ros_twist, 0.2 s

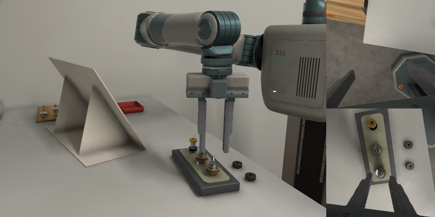R 569 60 100, 0 0 -100, -75 66 0, 41. L 446 372 197, 0 0 -100, 0 -100 0, 128. Base. Camera 1051 489 361, -60 -76 -26, -79 62 -1

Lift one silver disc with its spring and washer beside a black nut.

right_twist: {linear: {x: -0.004, y: -0.005, z: -0.093}, angular: {x: 0.00, y: 0.00, z: 0.00}}
right_gripper: {position: 0.041}
left_twist: {linear: {x: 0.000, y: 0.000, z: 0.000}, angular: {x: 0.00, y: 0.00, z: 0.00}}
left_gripper: {position: 0.128}
cmd_vel: {linear: {x: 0.000, y: 0.000}, angular: {z: 0.00}}
